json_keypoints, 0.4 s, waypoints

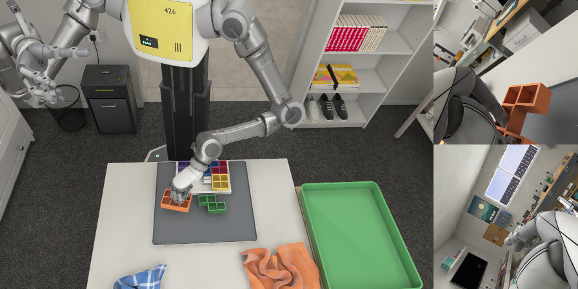R 557 -23 674, -2 99 14, 100 2 -4, 104, tips 9 -10 133, 25 112 135, 7 113 135, -11 113 131. L 491 180 82, 28 9 -95, -75 64 -16, 2, tips 16 -37 134, 17 -63 135, 7 -48 71, -11 -45 62. Base. Camera 976 371 1087, -61 -10 -79, -25 97 6
{"right": {"points": [559.0, -141.9, 657.0, 495.2, -24.5, 676.6, 618.8, -21.8, 672.1], "thumb": [8.8, -9.9, 133.1], "index": [24.9, 112.2, 134.9], "middle": [6.5, 112.7, 135.3], "ring": [-11.4, 113.1, 131.3]}, "left": {"points": [457.3, 169.4, 196.5, 483.1, 187.2, 80.2, 499.7, 173.1, 83.8], "thumb": [16.4, -37.1, 133.9], "index": [17.1, -62.9, 134.9], "middle": [7.3, -47.8, 71.2], "ring": [-10.7, -44.7, 62.3]}, "base": [0.0, 0.0, 0.000]}

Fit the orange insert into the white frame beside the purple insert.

{"right": {"points": [559.0, -141.6, 656.9, 495.3, -24.2, 676.6, 618.9, -21.5, 672.0]}, "left": {"points": [431.8, 177.7, 197.3, 461.0, 185.4, 80.7, 471.3, 168.6, 83.9], "thumb": [17.4, -51.5, 129.7], "index": [19.1, -49.9, 129.9], "middle": [7.3, -48.8, 67.3], "ring": [-10.7, -47.1, 60.1]}}
